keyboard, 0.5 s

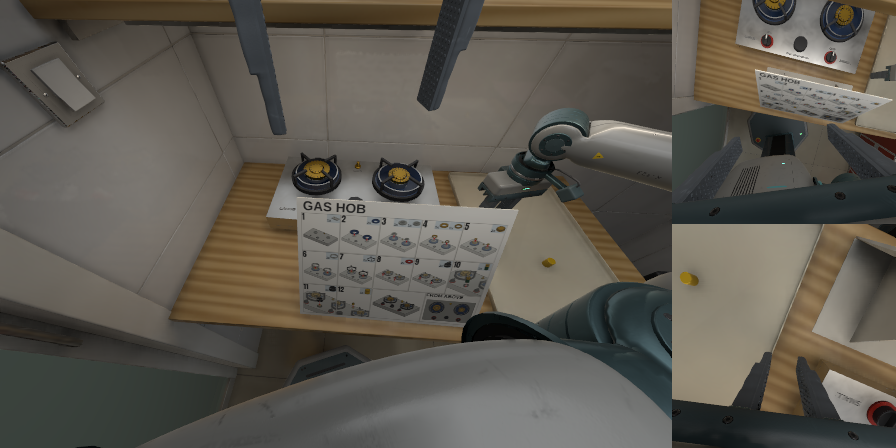R 390 481 361, 0 100 0, -99 0 -17, 37. L 19 91 197, 1 100 0, 96 -1 27, 128. Base. Camera 586, 0 80 60, 100 0 0

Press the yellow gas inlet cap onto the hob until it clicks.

R> d80 f19 s21 q21
